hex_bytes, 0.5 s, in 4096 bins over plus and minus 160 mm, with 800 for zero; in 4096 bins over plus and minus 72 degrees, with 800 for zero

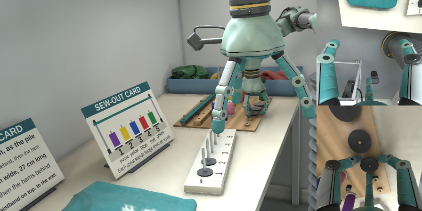R 344 482 1347, 0 100 0, 26 0 -97, 51, tips 0 -33 146, 29 17 147, -29 17 147. L 135 185 525, 0 100 0, -13 0 99, 142, tips 0 82 147, 71 -41 147, -71 -41 147. Camera 506, -3 29 96, 99 11 0

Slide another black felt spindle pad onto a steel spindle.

7FA812801800800800A3F800800800800800800800800800800800800800800800000800800800800800800800800800
